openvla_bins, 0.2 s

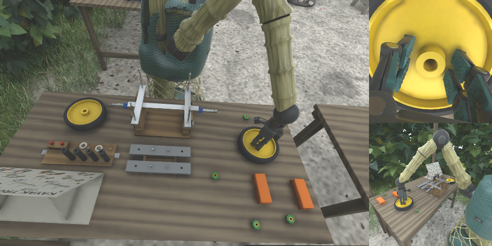R 369 94 851, -8 57 82, 78 -48 41, 52. Base. Camera 768, 8 -57 -82

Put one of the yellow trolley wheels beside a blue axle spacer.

128 129 128 128 128 128 118 128 128 128
